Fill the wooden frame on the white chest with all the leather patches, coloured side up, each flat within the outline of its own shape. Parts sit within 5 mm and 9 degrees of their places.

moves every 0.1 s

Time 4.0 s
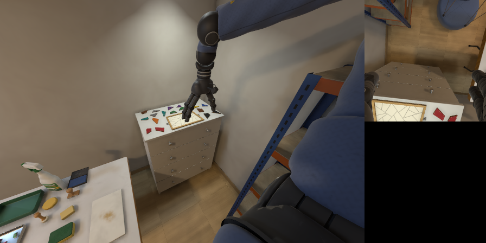C535 R522583386500600500414500449152t500408677i515590678m485590678e615462336 E469535

R500499498
B501498502
B504493507
B508487514
B512481521
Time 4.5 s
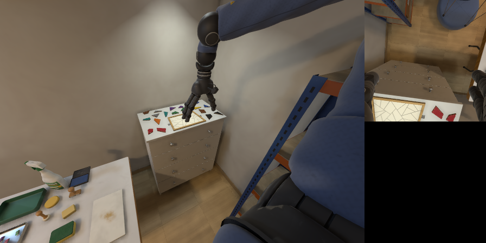C535 R522583387500600500414500449152t500408677i515590678m485590678e616462336 E469535

R499500501 B516475528
R499499500 B520469534
B522464539
B525460543
B527457547
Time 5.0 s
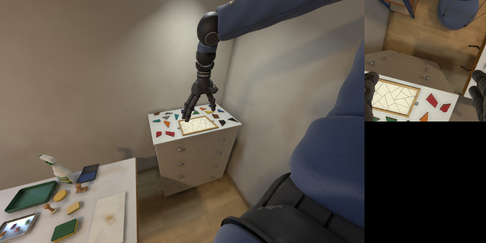C535 R522583387500600500414500449152t500408677i515590678m485590678e616462333 E469535

B529456549
B530455551
B530454551
B529455550
B528458547
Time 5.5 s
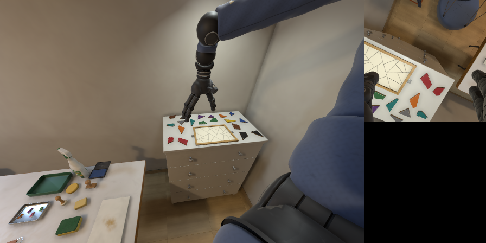C535 R522583386500600500414500449152t500408677i515590678m485590678e616462332 E469535

B525461543
B523464540
B520468535
B516474528
B512480522
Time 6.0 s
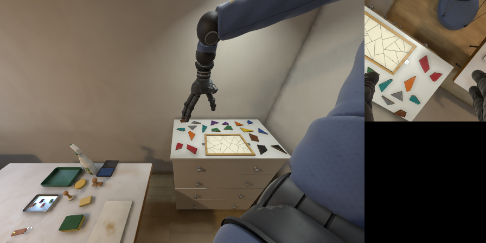C535 R522583386500600500414500449152t500408677i515590678m485590678e615462335 E469535

B509486516
B505492508
hold
hold
hold
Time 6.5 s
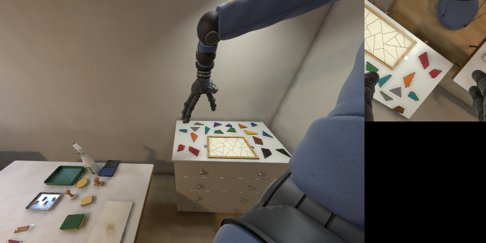C535 R522583386500600500414500449152t500408677i515590678m485590678e615462336 E469535

hold
hold
hold
hold
hold
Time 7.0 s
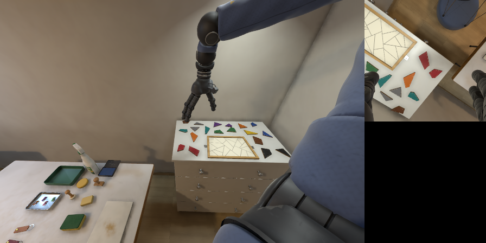C535 R522583386500600500414500449152t500408677i515590678m485590678e615462336 E469535

E497499
E479497
E452492
E429488
E423487
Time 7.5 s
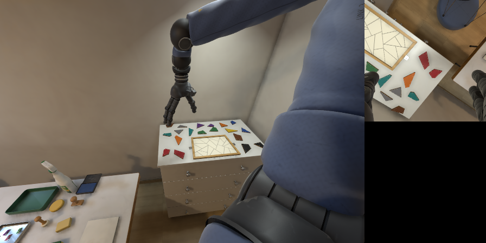C533 R491584388500600500426500433152t500408677i515590678m485590678e592463357 E458533

E441490
hold
hold
hold
hold
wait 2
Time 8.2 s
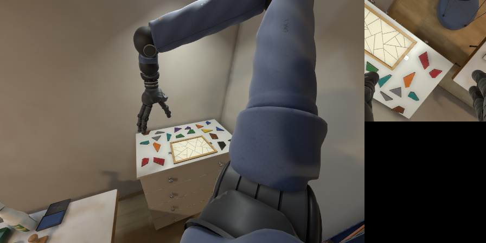C532 R465584384500600500437500422152t500408677i515590678m485590678e570463370 E449532

hold
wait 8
R497501499500492500500t500501500i500499500m500499500
R492503500500482500500t500510500i500490500m500490500
R486507500500470500500t500512500i500488500m500488500
R481509500500461500500t500511499i500489499m500489499e483510516
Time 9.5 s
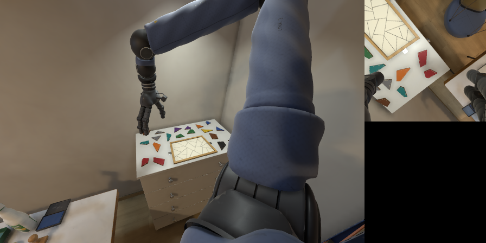C532 R461587385500600500466500406138t500419677i515579679m485579679e565462370 E449532

R480510501500457500500t500508499i500490499m500490499e482513519
R481510502499456500500t500507500i500489500m500489500e481509514
R480509501499455501500t500506500i500488500m500488500e481512516
R480510500500455501500t500506500i500488500m500488500e480511515
R480510501500456501500t500507500i500488500m500488500e479509513
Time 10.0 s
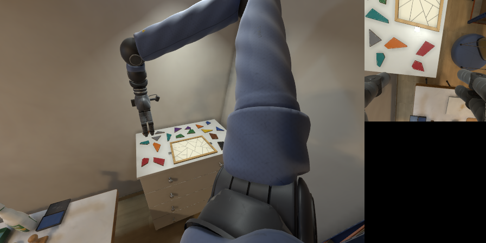C532 R450593386501600499545499411111t500429677i515563678m485563678e554467378 E449532

R480510501500456500500t500508500i500488500m500488500e479513515
R480510500500456500500t500508500i500488500m500488500e480516516
R480510501500455500500t500509500i500488498m500488498e481517516
R480507501500455501500t500509500i500488493m500488493e480510511
R481506501500457501500t500510500i500488488m500488488e482514513
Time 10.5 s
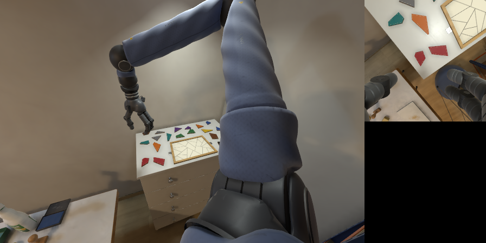C532 R441598387502600500593498464083t500440677i515546676m485546676e542472384 E449532

R484505500500464500500t500510500i500487485m500487485e485513511
R489508500500473500500t500510499i500490489m500490489e487509507
R493505499500483501500t500512491i500497494m500497494
R497503498500492501500t500512486i500498498m500498498
Rt500512484
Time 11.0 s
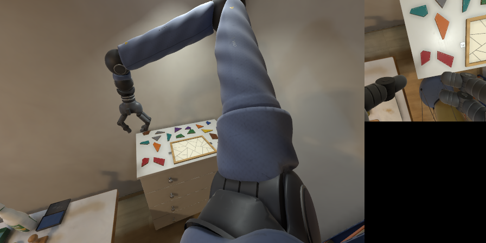C532 R435601388502600500600498507052t500458669i515533661m485533661e537474386 E449532

R500499499t500510493i500497499m500497499
Rt500507502i500493498m500493498
Rt500497503i500500499m500500499
Rt500499496i500502500m500502500
Rt500499496i500502501m500502501
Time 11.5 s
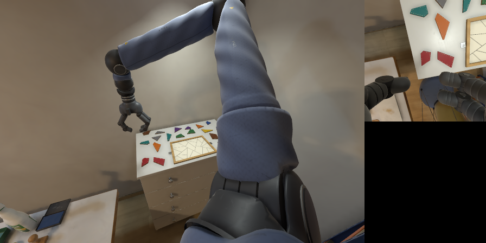C532 R435602388501600500600499507043t500465663i515530659m485530659e536474386 E449532

R500498497t500505496i500496499m500496499
R501497496t500498499i500500501m500500501
Rt500500499
Ri500503501m500503501
hold
hold
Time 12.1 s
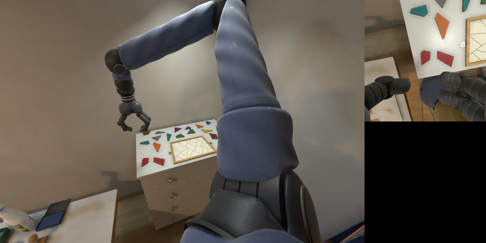C532 R435601388501600500600499507042t500466659i515531660m485531660e537474386 E449532

R500499498
R500502498e499506502
R500507498e499511502
R500513498e499517501
R500517499e500521501
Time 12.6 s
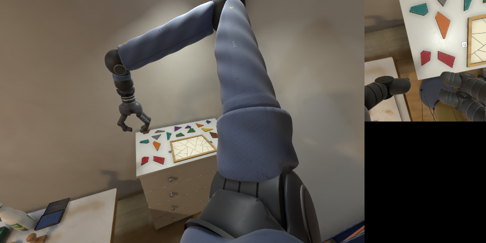C532 R435602388502600500600498507043t500466659i515531660m485531660e536474386 E449532

R500521499e499524502
R500524498e498525503
R500523498e499525503
R500521498e500525502
R500519498e500524502
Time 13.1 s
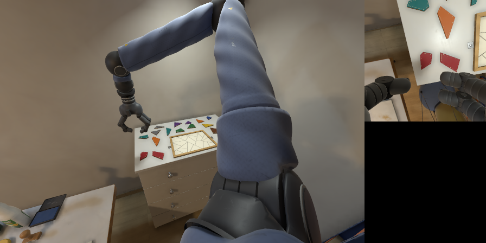C532 R435603388502600500600498507043t500466659i515531660m485531660e536474387 E449532

R501518498e500523502
R500517498e500522501
R500518498e500523501
R500520498e499524502
R500519499e500523502
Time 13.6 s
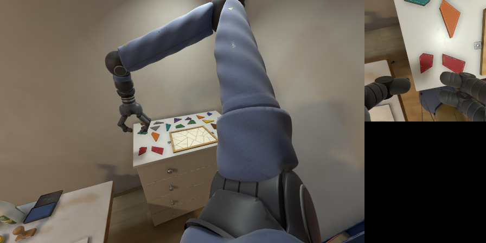C532 R435603388502600500600498507043t500466659i515531660m485531660e536474387 E449532

R500518499e500522501
R500519498e500523501
R500520498e500524502
R500520498e499524502
R500520499e500524502
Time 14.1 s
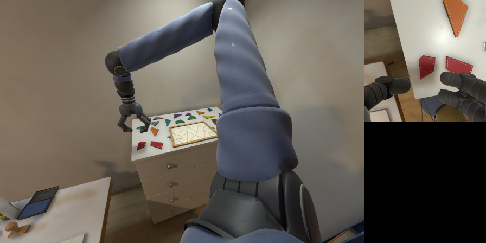C532 R435603388501600500600499507043t500466659i515531660m485531660e536474387 E449532

R501520498e500524502
R501518498e500523502
R500518498e500522502
R500518499e499522501
R500519499e499523501
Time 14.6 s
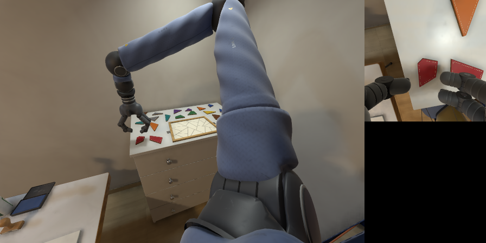C532 R435603388502600500600498507043t500466659i515531660m485531660e536475387 E449532

R500518499e500523501
R500516498e501522501
R500511498e501520500
R500506498e501513500
Re500507501
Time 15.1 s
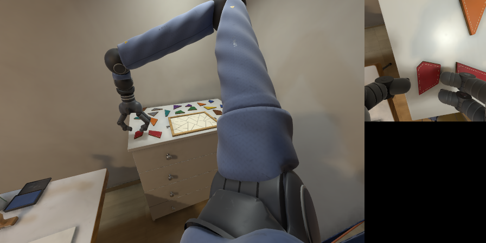C532 R435601388501600500600499507043t500466659i515531660m485531660e537474386 E449532

hold
R501500499
hold
hold
R503504499501499500500
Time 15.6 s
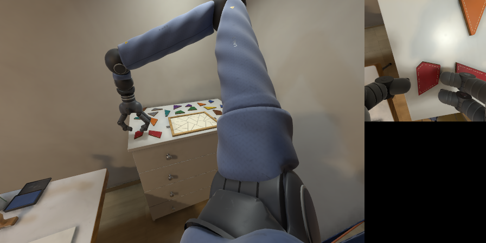C532 R435601388501600500600499507043t500466659i515531660m485531660e537474386 E449532

R505508499
R504507499
R501504499
R500502498
hold
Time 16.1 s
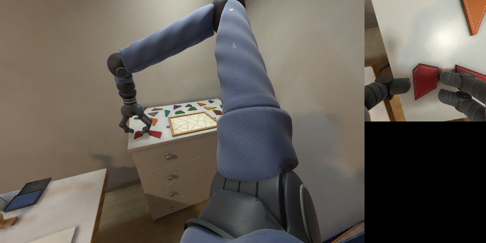C532 R437604388501600501600498508043t500466659i515531660m485531660e537475387 E449532

hold
hold
R500500498
R499502498
R499503499
R500504499
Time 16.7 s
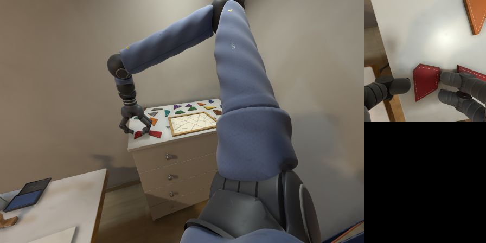C532 R436606388501600501600498508043t500466659i515531660m485531660e536476388 E449532

R500504498
R500504498
R500503499
R500502499
R500501499
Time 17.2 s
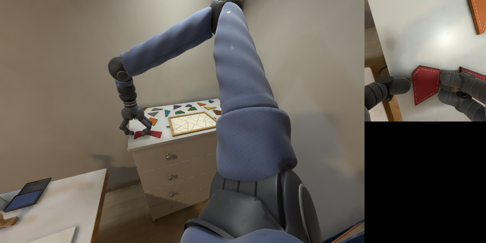C532 R436608388501600501600499508043t500466659i515531660m485531660e536477388 E449532

R501501499
R501501498
R500501498
R500501499
R500498499
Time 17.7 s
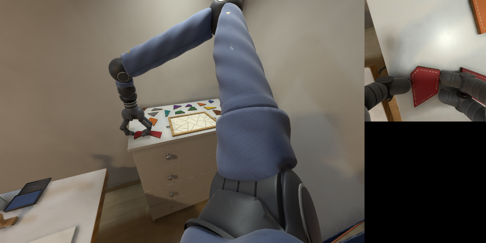C532 R436609388501600501600499508042t500467658i515531660m485531660e535477389 E449532

hold
hold
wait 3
R500496498500499500500
R500494497500498499500
R500495497500498499500
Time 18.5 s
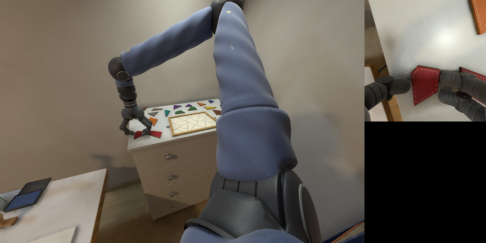C532 R436608388502600501600498509042t500467659i515531660m485531660e535476388 E449532

R500498498500499500500
R500499499
hold
Rt500506500i500496500m500496500
Rt500507500i500495500m500495500
